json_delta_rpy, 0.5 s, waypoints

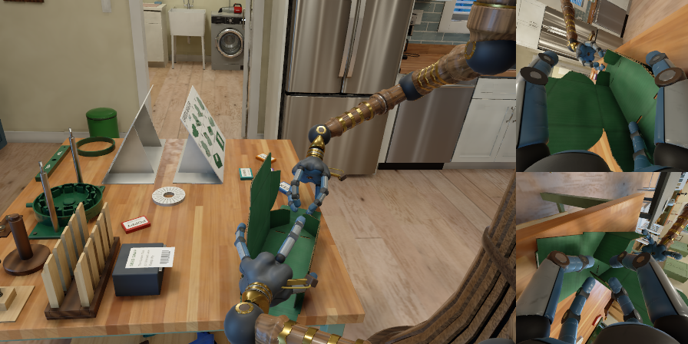R 511 -259 63, 20 80 -57, 65 33 69, 46, tips 0 -33 179, 32 0 179, 0 32 179, -32 0 179. L 607 30 106, -23 -96 -18, -86 29 -43, 195, tips 0 110 179, 110 0 179, 0 -110 178, -102 0 181. Base. Camera 663 789 748, 0 -88 -48, -100 -3 5

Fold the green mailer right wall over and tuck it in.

{"right": {"position": {"x": -8.9, "y": -34.3, "z": 19.3}, "rotation": {"roll": -6.5, "pitch": -13.7, "yaw": 11.8}, "grip": 0.36, "thumb": {"thumb_x": 0.0, "thumb_y": -11.5, "thumb_z": 0.0}, "index": {"index_x": 12.2, "index_y": 0.0, "index_z": 0.5}, "middle": {"middle_x": 0.0, "middle_y": 12.6, "middle_z": 0.5}, "ring": {"ring_x": -12.2, "ring_y": 0.0, "ring_z": 0.5}}, "left": {"position": {"x": -0.3, "y": -1.4, "z": -11.1}, "rotation": {"roll": 0.2, "pitch": 1.9, "yaw": -0.1}, "thumb": {"thumb_x": 0.0, "thumb_y": -0.6, "thumb_z": 0.4}, "index": {"index_x": 0.2, "index_y": 0.0, "index_z": -0.3}, "middle": {"middle_x": 0.4, "middle_y": 0.4, "middle_z": 0.2}, "ring": {"ring_x": -50.2, "ring_y": 9.4, "ring_z": -31.0}}}
